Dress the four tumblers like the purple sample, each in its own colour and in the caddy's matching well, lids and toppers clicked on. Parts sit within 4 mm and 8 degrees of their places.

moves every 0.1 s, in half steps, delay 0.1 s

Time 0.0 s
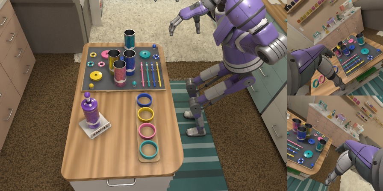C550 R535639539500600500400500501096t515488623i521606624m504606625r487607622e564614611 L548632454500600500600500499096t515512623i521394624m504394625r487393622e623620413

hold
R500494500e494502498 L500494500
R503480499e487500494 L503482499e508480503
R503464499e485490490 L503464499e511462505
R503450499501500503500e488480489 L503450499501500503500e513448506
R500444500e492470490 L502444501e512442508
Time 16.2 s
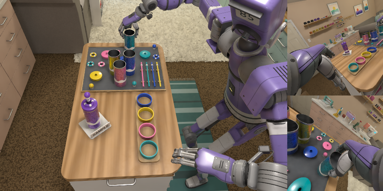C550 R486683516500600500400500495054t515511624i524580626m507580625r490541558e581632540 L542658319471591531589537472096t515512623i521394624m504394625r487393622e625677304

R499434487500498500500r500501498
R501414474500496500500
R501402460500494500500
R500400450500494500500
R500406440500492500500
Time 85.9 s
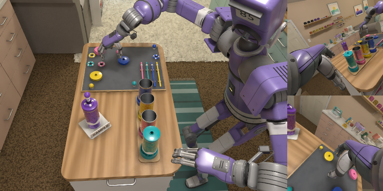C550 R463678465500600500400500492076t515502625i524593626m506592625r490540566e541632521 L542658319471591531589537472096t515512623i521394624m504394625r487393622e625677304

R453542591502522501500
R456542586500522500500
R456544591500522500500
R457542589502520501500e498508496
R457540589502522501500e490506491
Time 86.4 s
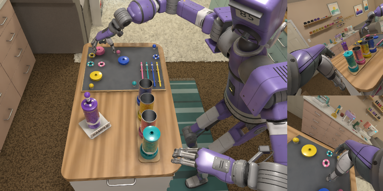C550 R451689489501600500401501512086t515496625i524597626m506597625r490540566e541635522 L542658319471591531589537472096t515512623i521394624m504394625r487393622e625677304

R459534586502522501500
R462532581500520500500
R470520562499514502500
R480516544501510503500
R489508524502506501500
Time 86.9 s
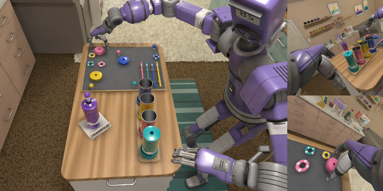C550 R442696509501600499404501528086t515496625i524597626m506597625r490540566e538638518 L542658319471591531589537472096t515512623i521394624m504394625r487393622e625677304

R496502509
hold
hold
hold
hold
hold
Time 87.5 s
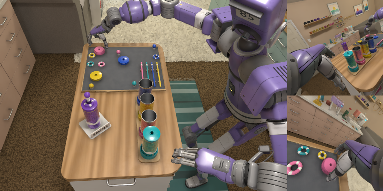C550 R441697511500600500405500530086t515496625i524597626m506597625r490540566e537638518 L542658319471591531589537472096t515512623i521394624m504394625r487393622e625677304

R501522498t500503500i500497500m500496500
R501544498t500504500i500496500m500495500
R501552498m500495500
R500540500t500503500i500497500m500495500
R500522500t500503500i500497500m500495500
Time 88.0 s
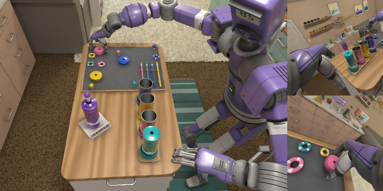C550 R441707511500600500405500530075t515501625i524592626m506590625r490540566e537641517 L542658319471591531589537472096t515512623i521394624m504394625r487393622e625677304

R500508500t500503500i500497500m500495500
Rt500503500i500497500m500495500
Rt500503500i500497500m500495500
Rt500503500i500497500m500495500
Rt500503500i500497500m500495500
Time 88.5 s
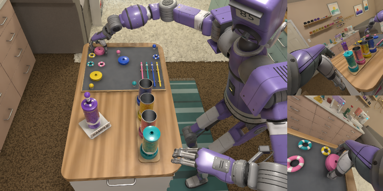C550 R441707511500600500405500530065t515505625i524587626m506582625r490540566e536642516 L542658319471591531589537472096t515512623i521394624m504394625r487393622e625677304

Rt500503500i500496500m500495500
Rt500499500m500500499
Ri500496500m500501500
Ri500496500
Ri500496500
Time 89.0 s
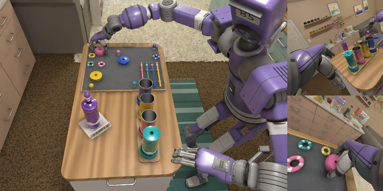C550 R441707511500600500405500530063t516505625i524581626m506583625r490540566e536642516 L542658319471591531589537472096t515512623i521394624m504394625r487393622e625677304

Rt499499500i500495500
Ri500495500
Rt500503500i500499500m500498500
Rt501514500i499497499m500494499r500501498
Rt502522499i499493499m500490498r500500497
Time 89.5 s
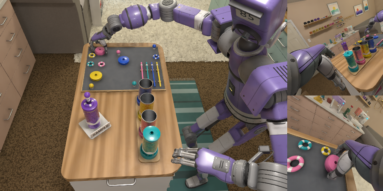C550 R441707511500600500405500530060t515505625i524580626m506581625r490540565e536642517 L542658319471591531589537472096t515512623i521394624m504394625r487393622e625677304

Rt501522498i499489498m500490497r500500497
Rt501522498i499487498m500488498r500500497 Lr500502500
Rm500488498r500500497 Li501500500m501500500r500520501
Rr500500497 Li502500500r501551487
Rr500501497 Li502500500m502500500r502561457
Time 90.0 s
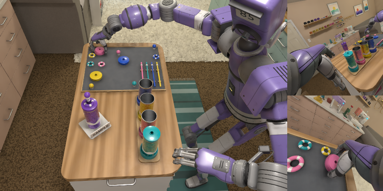C550 R441707511500600500405500530057t516507625i524579625m506579625r490540560e536642517 L542658319471591531589537472096t515512623i523395624m505394625r488434615e625677304

Lr502540448
Rr500501497 Lr502514464
hold
Lr500500494
R500498500r500501499 Lt500497501i500506501m500503500
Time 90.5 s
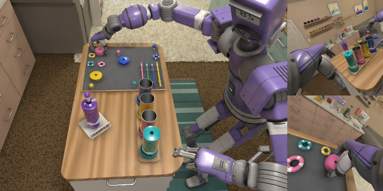C550 R441707511500600500405500530057t516507625i524579625m506579625r490542556e536642517 L542658319471591531589537472096t515512623i523394624m506394625r490461568e625677304

R500484500 Lt500495501i500508501m500505500
R502468497498502499500 Li501507501m500505500
R514456486491506496500e513476513 Lt500495501m500505500
R529452471480510491500 Lt500495500m500505500
R538450461472514488500 Lt500494501i500502500m500502500
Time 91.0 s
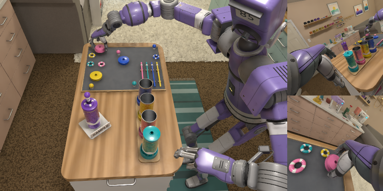C550 R444699508503600493406505534057t516507625i524579625m506579625r490543556e539638519 L542658319471591531589537472087t515505625i524403626m506401625r490460566e625677304

R542452456468518486500 Lt500483502i499509501m500507501r500499498
R541454453468518486500 Lt500496500i500501500m500503500r500499500
R541456450468516486500 Lt500504499i500497499m501500500r500500501
R539456449468516486500 Li500495499m500498499
R539456449467518488500 L498500503m500498500
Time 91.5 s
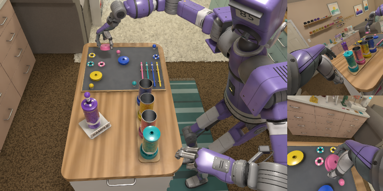C550 R456685493511592462415529544057t516507625i524579625m506579625r490543556e543635523 L542658319471591531589537472082t515502625i524404625m506404625r490460566e625677304

R536458450467518488500 L486494524505502496500
R535460451467518485500 L473486547510504492500
R534460450467516485500 L457478570512506489500
R532462449468516486500 L449476583516506487500
R531462451468516486500 L446474591516508487500
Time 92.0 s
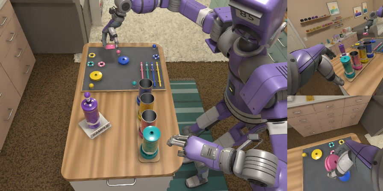C550 R464675480513577438426549545057t516507625i524579625m506579625r490543556e547633526 L534654333480590539590533472084t515502624i524404625m506403625r490460566e620668298

R530462452468516486500e513490509 L447474592519508486500e440438471
R527462453467518488500 L449474591519506486500e419462488
R525462452467518488500 L446474591519506486500e397490506
R524462454468516486500 L445472593519508486500e383506523
R522464457468516486500 L445474593519508486500
